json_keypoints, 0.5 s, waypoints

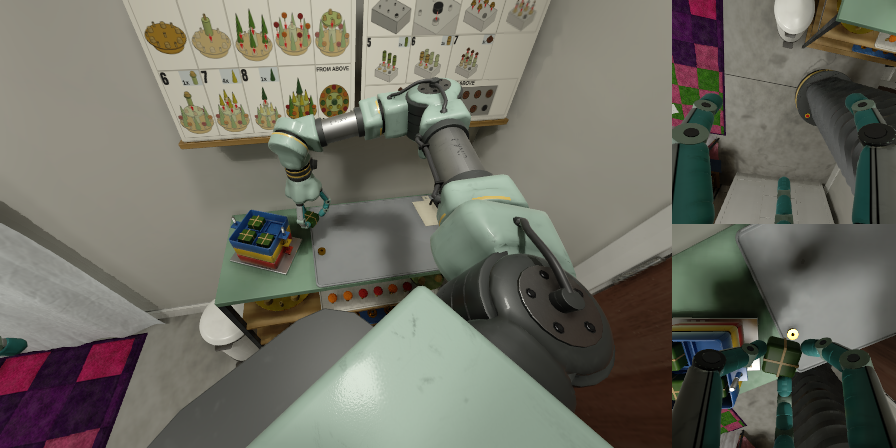R 484 -280 164, -2 -10 -99, -99 -12 3, 45, tips 0 -30 146, 27 15 146, -26 16 146. L 369 288 336, 0 0 -100, 19 -98 0, 142, tips 0 82 147, 71 -41 147, -71 -41 147. Base. Head -39 48. Camera 87 -50 633, 52 -42 -75, -63 -78 0
{"right": {"points": [486.7, -267.9, 283.1, 516.3, -275.6, 162.6, 451.9, -283.6, 164.8], "thumb": [0.0, -30.3, 146.2], "index": [27.1, 14.9, 146.4], "middle": [-25.9, 15.7, 145.6]}, "left": {"points": [369.4, 287.9, 456.1, 384.5, 208.1, 336.2, 353.9, 367.3, 336.0], "thumb": [0.0, 82.0, 146.6], "index": [71.1, -41.0, 146.5], "middle": [-71.1, -41.0, 146.5]}, "base": [0.0, 0.0, 0.000], "head": [-0.684, 0.837]}

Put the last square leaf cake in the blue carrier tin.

{"right": {"points": [561.7, -185.2, 296.1, 583.0, -191.3, 175.5, 535.6, -208.2, 178.5], "thumb": [0.0, -22.1, 143.7], "index": [15.7, 9.2, 142.9], "middle": [-16.9, 10.7, 142.6]}, "left": {"points": [369.6, 289.2, 455.8, 384.5, 209.2, 336.0, 354.0, 368.4, 335.6]}, "base": [-0.1, 0.0, 0.000]}
